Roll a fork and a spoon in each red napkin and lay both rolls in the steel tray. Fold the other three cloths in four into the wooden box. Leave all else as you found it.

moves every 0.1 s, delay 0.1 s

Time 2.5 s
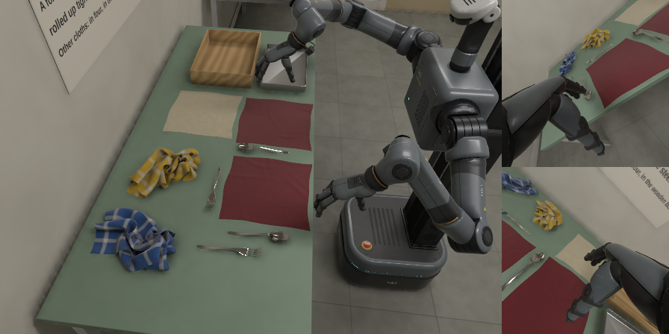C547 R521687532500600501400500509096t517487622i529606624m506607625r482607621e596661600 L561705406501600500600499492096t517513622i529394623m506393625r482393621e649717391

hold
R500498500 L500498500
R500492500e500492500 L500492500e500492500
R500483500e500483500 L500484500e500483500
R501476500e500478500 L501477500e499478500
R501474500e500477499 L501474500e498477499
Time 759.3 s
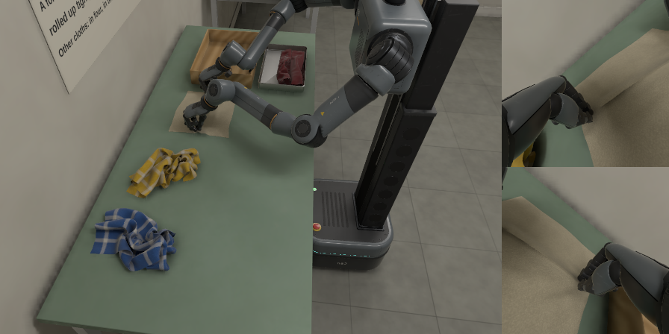C547 R457737578500600500401500514000t516537625i524549625m506548625r486542557e546657631 L449738525499600500599501485000t515461624i523453624m506451625r486457556e544689465

R501492500t504527488 L500491500e497496496
R501490500 L500489500
R500489500t504523490 L501489500r500500499
R500490500 L501490500
R500490500 L500489500t502496499i500499500m500498500r500501502
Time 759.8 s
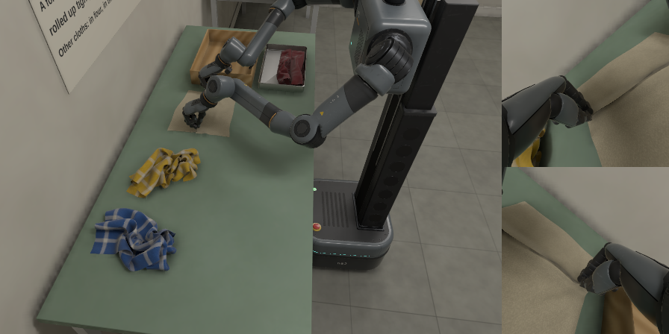C547 R457733578500600500401500514000t515543623i524548624m506545623r486542557e546654632 L449733525500600500599500485000t515459624i524452624m506453623r486457556e543688463

R500490500 L500489500r500502505
R500490500t501498501i500502500m500506502r500500502 L500490500t502495499
R500492500r500499505 L500492500t501495498r500500502
R500494500t501503499i500499499m500503500r500498506 L500494500t501498499i500500499m500499500r500500501
Rt501506498i500496498m500500499r500499500 L500497500r500500502
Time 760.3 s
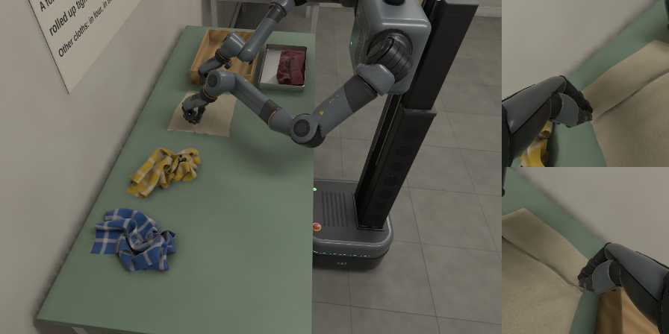C547 R457728578500600500401500514000t516543623i524552625m506548624r487542560e546652633 L449728525500600500599500485000t516459624i524449625m506450624r487459561e543687463

Rt501503499i500497499m500501500 Lt501497499i500501500m500501500
R500500500t501500499i500498499m500502501r500501498 Lt501496499i500502500m500501500r500500501
Rr500500501 Lr500500499
Rr500500502 Lt501497499r500500499
Rm500502501
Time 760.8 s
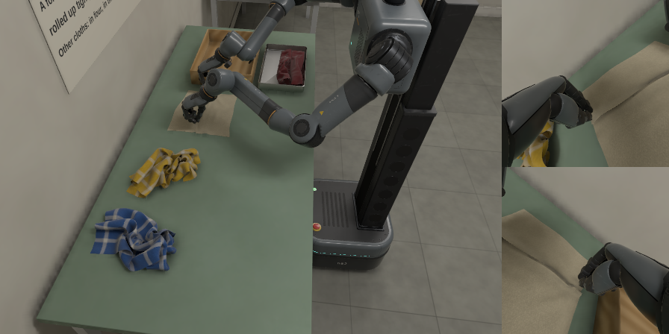C547 R457727578500600500401500514000t517543622i524553625m506549623r487541561e546652633 L449728525500600500599500485000t516459624i524448625m506450624r487459562e542687463

Li500501499r500500501
Ri500499500
Rm500503501
Rt501500499 Li500502500r500500499
R500501500t500497500i500502500m500506502r500500501 Lt500501499i500498500m500497500r500500499
R500502500t500488501i501512502m500513503r500499503 L500501500t500513501i501488502m500487501r500500502
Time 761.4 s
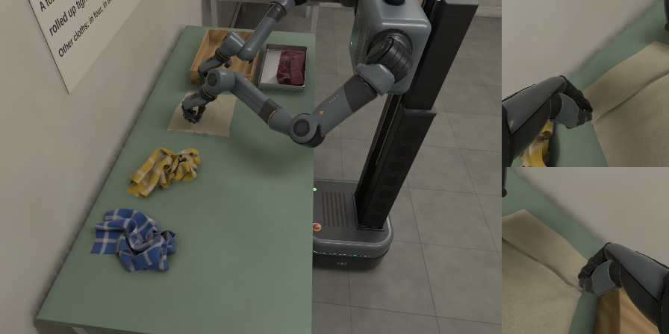C547 R457728578500600500401500514000t517542622i524553625m506550624r487541561e546652633 L449728525500600500599500485000t516459623i524448625m506450624r487459562e542687463

R501503500t500482501i502517500m500515501r500499505 L500503501t500523500i502479501m500476501r500501504
R501504500t500483500i502516500m500516500 L500505501t500523500i502480500m500476500r500501504
R501505500t500490500i501508499 L501506501i501485499
R501505500m500505500r500500501 L501506501t500506500i501493499
R501505500500501500500 L500505501
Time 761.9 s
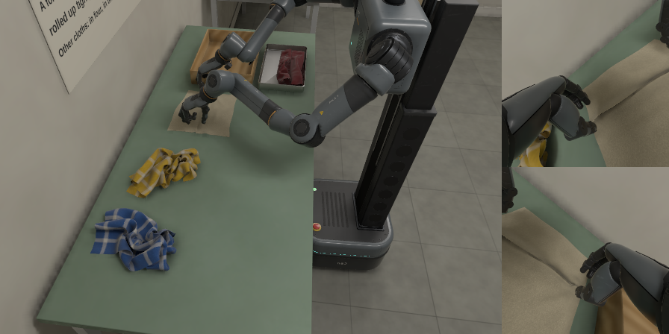C547 R457730578500600500401500514032t517523623i526571625m506571625r487540566e546653633 L449730525500600500599500485044t516484623i526424625m506423624r487460566e543688463

R501505500i500499500 L500505501
R501505500t500501501 L501505501
R501505501 L501506501
R501505501i500499499m500499499 L501506501
R501505500t500501500 L501505501500501500500
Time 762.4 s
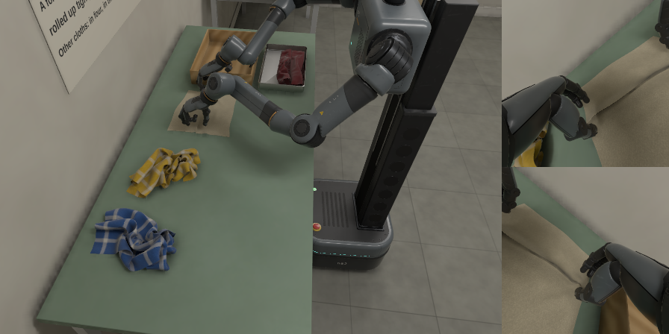C547 R457732579500600500401500515031t517523624i526571625m506571625r487540567e546655632 L449733526500600500599500485046t516485624i526422625m506422624r487460566e543688464

R501505500 L500505501
R501505500 L500505501
R500504500 L501504501
R500503500 L501504500
hold
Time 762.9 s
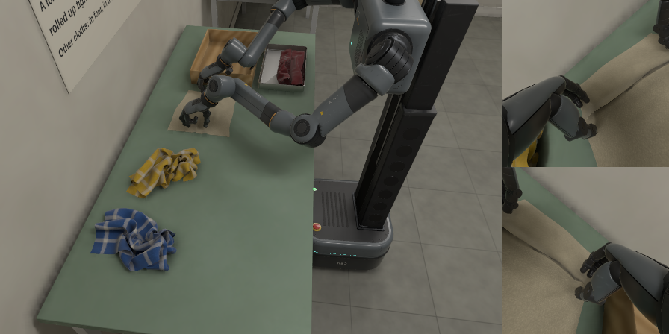C547 R458735578500600500401500515030t517523624i526570624m506570624r487540567e546656632 L450735526500600500599500484046t516485624i526422625m506422624r487460566e544689465

hold
hold
R500503500 L500503500
R500505500 L500505500
R501504500 L500504500
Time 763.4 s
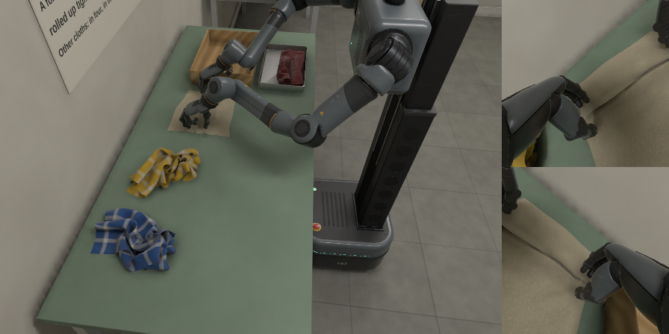C547 R458736579500600500401500515030t517523624i526570624m506570624r487540567e546656632 L450737526500600500599500484046t516485624i526422625m506422624r487460566e544689465

hold
hold
hold
R500503500 L500502500
R500505500e498500498 L500505500
R500504500
